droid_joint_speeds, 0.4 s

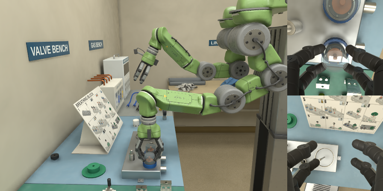R joints -15 -15 92 58 51 -136 141, 555 -72 1200, 47 13 -88, 26 -97 0, 58, tips 18 -37 146, 18 37 146, -18 37 147, -18 -37 147. L joints 10 -36 86 49 42 -122 44, 438 260 933, 1 0 -100, -98 -22 -1, 33, tips 18 25 146, 18 -24 146, -18 -23 146, -18 23 146. Torso joints 806. Base. Camera 269 1069 1407, 22 -94 -25, -98 -21 -3

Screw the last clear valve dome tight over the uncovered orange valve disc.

[0.00, 0.00, 0.00, 0.00, 0.00, 0.00, 0.00, 0.54, 0.000, 0.000, 0.000, 0.000, 0.000, 0.000, 0.000, 0.000, 0.000, 0.000, 0.000, 0.000, 0.01, 0.06, -0.15, 0.15, 0.06, -0.09, -1.14, 0.87, 0.000, -0.005, -0.002, 0.000, 0.006, -0.002, 0.000, 0.005, -0.002, 0.000, -0.005, -0.002, 0.000, 0.000, 0.000, 0.000]
